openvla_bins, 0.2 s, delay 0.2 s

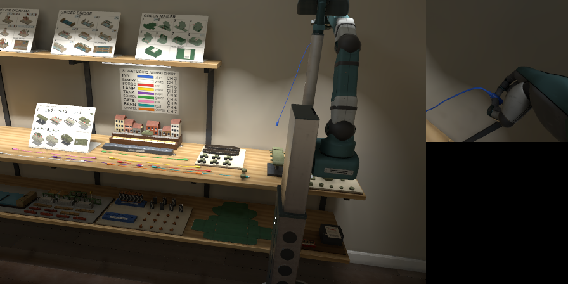R 579 -544 1804, -1 80 60, 9 -59 80, 1, tips 19 35 106, 19 56 108, 6 45 62. Base. Camera 822, 4 -94 -35

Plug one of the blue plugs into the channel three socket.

128 128 128 128 128 128 0 128 128 128 128 128 128 128 128 128 128 128 128
